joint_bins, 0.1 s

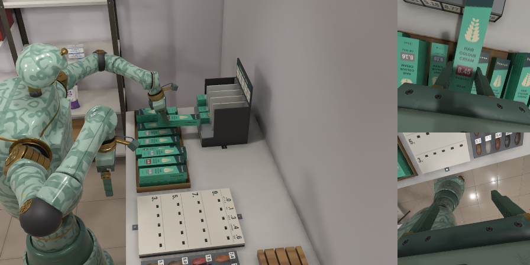R joints 137 69 -94 132 -105 132 -161, 301 -280 307, 0 0 -100, 0 -100 0, 110. L joints 80 64 -78 112 96 -92 75, 501 315 94, 30 -1 -95, -3 -100 0, 44. Torso joints 332. Base. Camera 439 -1199 1140, 11 80 -60, 99 -13 1

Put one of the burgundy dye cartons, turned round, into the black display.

128 128 128 128 128 128 128 255 127 123 128 119 125 130 125 78 128 128 128 128
